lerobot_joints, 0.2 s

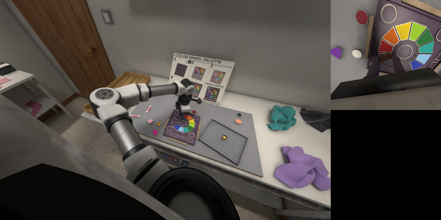R joints -72 98 100 110 86 79 17, 684 149 801, 0 0 -100, -80 -59 0, 32. Torso joints 572. Base. Camera 239 36 1361, 59 30 -75, 46 -89 0
{"j1.pos": -72.5, "j2.pos": 97.5, "j3.pos": 99.6, "j4.pos": 110.2, "j5.pos": 86.2, "j6.pos": 78.8, "j7.pos": 16.9, "grip.pos": 29, "t1.pos": 572.0, "forward.pos": 0.0, "left.pos": 0.0, "turn_left.pos": 0.0}

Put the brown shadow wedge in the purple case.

{"j1.pos": -72.4, "j2.pos": 97.5, "j3.pos": 99.7, "j4.pos": 110.2, "j5.pos": 86.4, "j6.pos": 78.7, "j7.pos": 16.8, "grip.pos": 38, "t1.pos": 572.0, "forward.pos": 0.0, "left.pos": 0.0, "turn_left.pos": 0.0}
